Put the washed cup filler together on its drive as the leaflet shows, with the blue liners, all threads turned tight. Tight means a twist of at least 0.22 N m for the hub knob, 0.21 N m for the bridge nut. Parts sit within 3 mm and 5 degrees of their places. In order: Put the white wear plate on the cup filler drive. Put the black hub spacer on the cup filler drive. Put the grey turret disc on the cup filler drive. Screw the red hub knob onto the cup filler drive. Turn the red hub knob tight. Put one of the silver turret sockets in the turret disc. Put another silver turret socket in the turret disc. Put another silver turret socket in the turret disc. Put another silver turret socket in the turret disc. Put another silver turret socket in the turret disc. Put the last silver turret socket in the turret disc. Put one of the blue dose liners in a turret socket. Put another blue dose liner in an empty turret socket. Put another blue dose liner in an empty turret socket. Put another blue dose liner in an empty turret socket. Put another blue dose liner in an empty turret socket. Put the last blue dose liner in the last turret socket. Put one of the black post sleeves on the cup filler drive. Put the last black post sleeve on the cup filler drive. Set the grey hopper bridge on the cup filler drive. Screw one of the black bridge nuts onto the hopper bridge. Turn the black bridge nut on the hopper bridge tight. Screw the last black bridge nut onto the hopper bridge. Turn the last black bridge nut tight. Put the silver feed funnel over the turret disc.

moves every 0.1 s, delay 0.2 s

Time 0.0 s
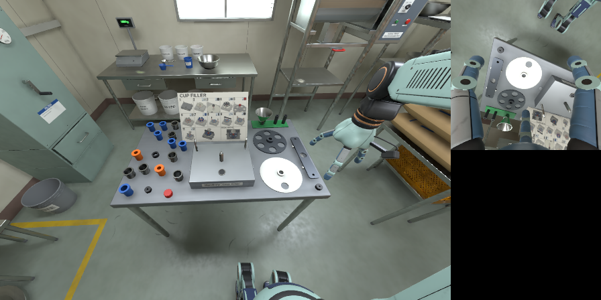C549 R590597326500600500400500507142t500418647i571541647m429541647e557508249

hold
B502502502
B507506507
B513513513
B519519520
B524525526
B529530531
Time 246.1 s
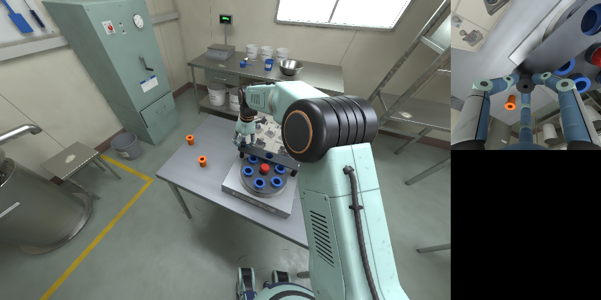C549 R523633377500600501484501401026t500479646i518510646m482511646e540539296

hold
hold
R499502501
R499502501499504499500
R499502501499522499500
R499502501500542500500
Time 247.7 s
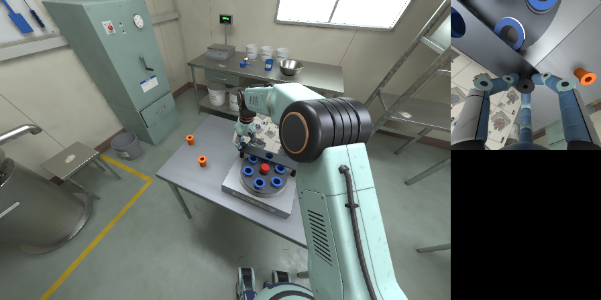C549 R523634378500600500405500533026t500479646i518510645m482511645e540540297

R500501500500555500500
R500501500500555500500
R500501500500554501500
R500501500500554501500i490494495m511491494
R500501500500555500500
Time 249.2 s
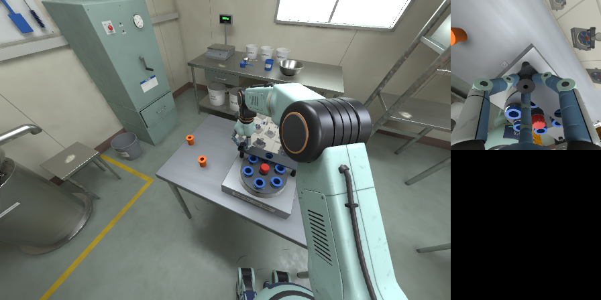C549 R523635378500600500597500477026t500479645i518510645m482511645e540541297

R499501500500550500500
R499501500500531500500
R499501500500512500500
hold
hold
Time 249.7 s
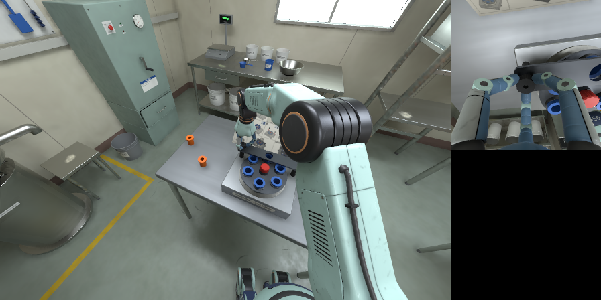C549 R523635378500600501544500410026t500479645i518510645m482511645e540540297

Rt500507498i491496497m508492496
Rt500502499i497499499m503497499
Rt500499500i501500500m499501500
Rt500497500i503501500m497502500
Rt500496500i503502500m497502500
hold
Rt500499500
Rt500499500i502501500m498501500
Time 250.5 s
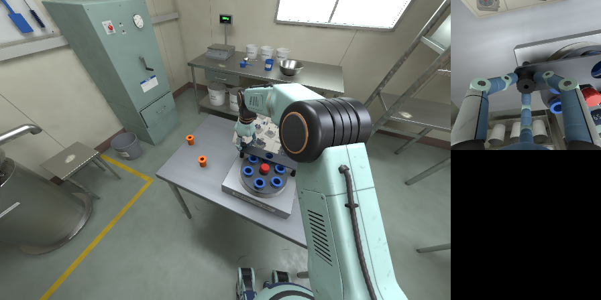C549 R523635377500600500542500409033t500475646i522511646m479513646e540541297

R500499500500496500500t500498501i502502501m498501501
R500500500500477500500m497501501
R500500500500456500500
R501500500500447500500t500499500i501501500
R501500500500445500500
R500500500500445500500
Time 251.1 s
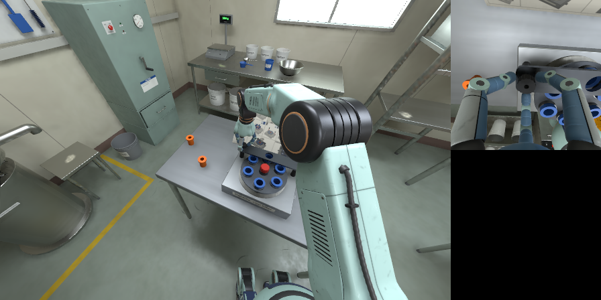C549 R523635377500600501570500428039t500472647i524514647m476514647e540540297

R500500500500445500500
R500500500500445500500
R500500500500444500500
R500500500500444500500
R500500500499445499500
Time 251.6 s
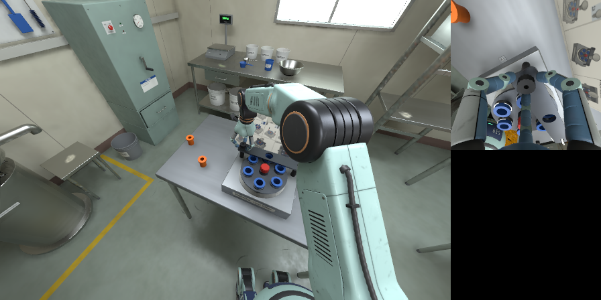C549 R523635377500600501597500523041t500472647i525514647m476514647e540540297

R500500500499445499500
R500500501500445500500
R500500500500445500500
R500500500500445500500
R500500500500445500500
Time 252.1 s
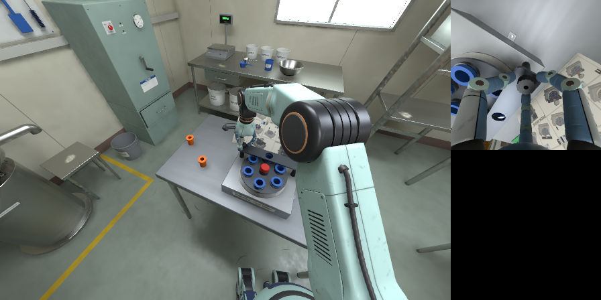C549 R523635378500600500530500595041t500472647i525514647m476514647e540541297

R500500500500445500500
R500500500500444500500
R500500500500445500500
R500500500500444499500
R500500500500445499500
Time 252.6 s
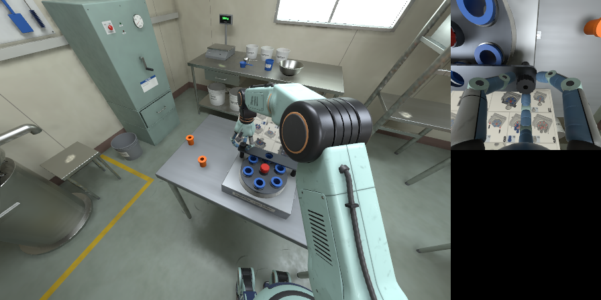C549 R523635377500600500433500574041t500472647i525514647m476514647e540541297

R500500500499445500500
R500500500499445500500
R500500500500445500500
R499500500501445500500
R500500500500445500500
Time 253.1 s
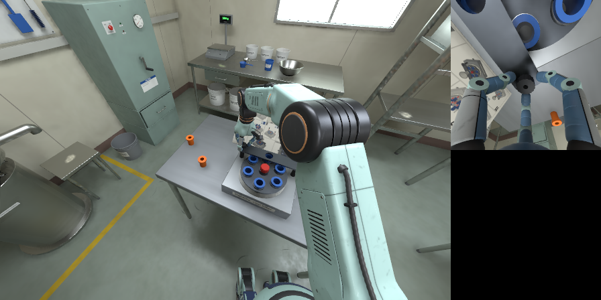C549 R523635377500600499402500480041t500472647i525514647m476514647e540541298

R500500500500445499500
R500500500500445500500
R500500500500448500500
R500500500500467500500
hold
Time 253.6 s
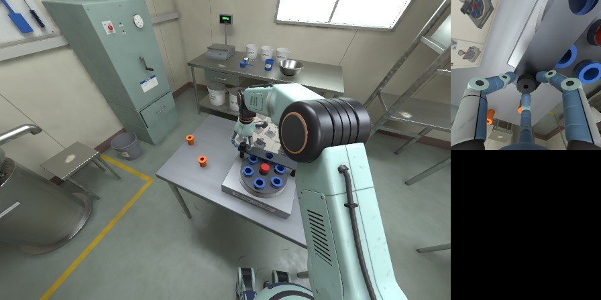C549 R523635377500600500467500406041t500472647i525514647m476514647e540541297

R500500500
hold
Rt500506500i495497500m505497500
Rt500505500i496498500m503498500
Rt500504499i494497498m506496498
Rt500504500i496498500m504498500
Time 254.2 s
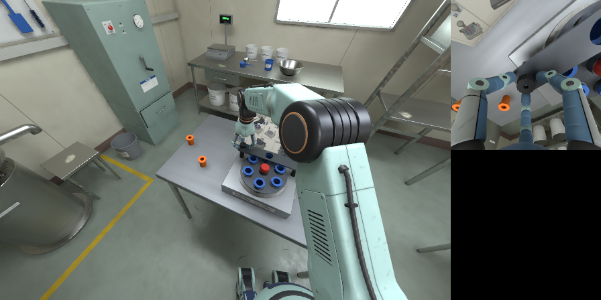C549 R523635378500600500495500400039t500473647i524514647m476514647e540541297

Rt500504500i497498500m504498500
Rt500499500i501500500m499501500
Rt500503498i496497498m504497498
Rt500508496i490494495m509494495
R500500500500503500500t500511496i487493494m513493494
R500500500500523500500
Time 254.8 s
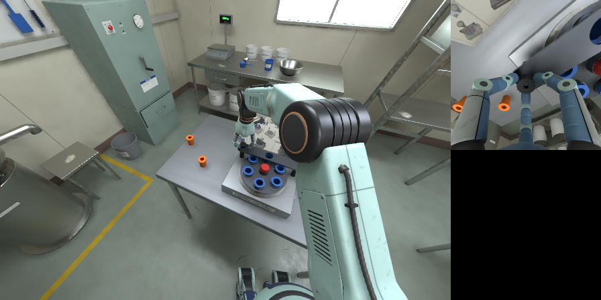C549 R523635378500600500495500400029t500477646i520511646m481511646e540541297

R500499500500544500500
R500499500500553500500t500509496m510492494
R500499500500555500500
R500499500500555500500m510492495
R500499500500555500500
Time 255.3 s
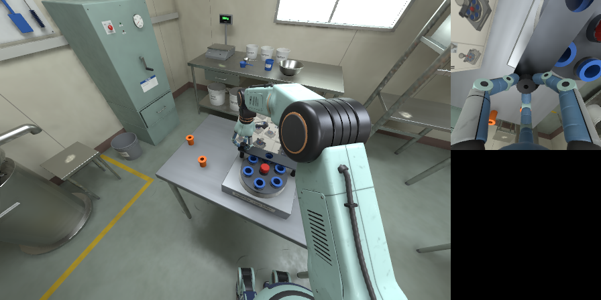C549 R523635378500600500445500417026t500478646i519511646m483511645e540541297

R501499499500555500500
R501499499501555500500
R500499500500555500500
R500499500500555500500
R500499500500555500500
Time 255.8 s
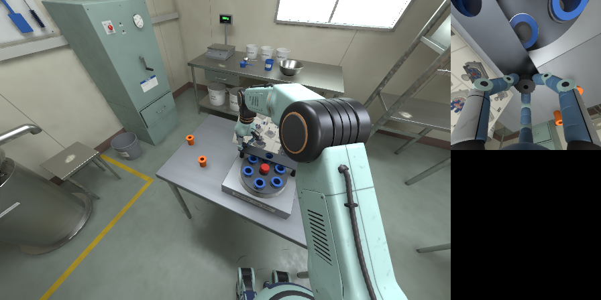C549 R523635377500600500401500515026t500479646i518511646m482510646e540541297

R500499499500555500500
R500499500500555500500
R500499500501555500500
R500499500501555500500
R500499500500555501500
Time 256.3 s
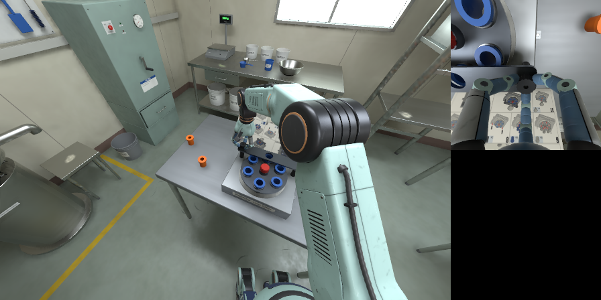C549 R523635377500600499453501588026t500478646i518511646m482510646e540541298

R500499500500556501500
R500498500500555500500
R500498500500555500500
R500499500501555500500
R500499500501555500500
